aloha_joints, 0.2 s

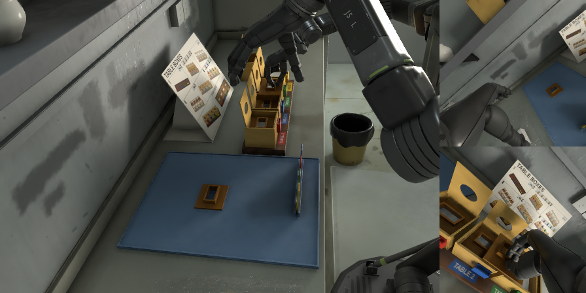R joints 75 74 -84 105 58 -49 39, 501 -376 140, 6 -3 -100, 100 6 6, 0, tips 15 38 124, 23 54 125, 6 53 125, -10 42 56, -22 42 51. L joints 109 58 -62 104 84 -104 43, 432 290 473, 0 0 -100, -100 0 0, 96, tips 15 12 123, 21 -106 124, 4 -106 125, -13 -107 122, -28 -104 102. Torso joints 355. Base. Camera 332 990 793, 24 -80 -56, -97 -23 -9
[1.909, 1.012, -1.087, 1.816, 1.458, -1.816, 0.750, 1.00, 0.015, 0.012, 0.123, 0.021, -0.106, 0.124, 0.004, -0.106, 0.125, -0.013, -0.107, 0.122, -0.028, -0.104, 0.102, 1.301, 1.284, -1.472, 1.828, 1.007, -0.848, 0.673, 0.01, 0.015, 0.038, 0.124, 0.023, 0.054, 0.125, 0.006, 0.053, 0.125, -0.010, 0.042, 0.056, -0.022, 0.042, 0.051, 0.355, 0.000, 0.000, 0.000]

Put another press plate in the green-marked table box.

[1.909, 1.012, -1.087, 1.816, 1.458, -1.817, 0.749, 1.00, 0.015, 0.012, 0.123, 0.021, -0.106, 0.124, 0.004, -0.106, 0.125, -0.013, -0.107, 0.122, -0.028, -0.104, 0.102, 1.281, 1.320, -1.464, 1.712, 1.120, -0.763, 0.496, 0.00, 0.016, 0.049, 0.120, 0.023, 0.049, 0.123, 0.006, 0.047, 0.122, -0.010, 0.043, 0.056, -0.022, 0.041, 0.051, 0.355, 0.000, 0.000, -0.001]
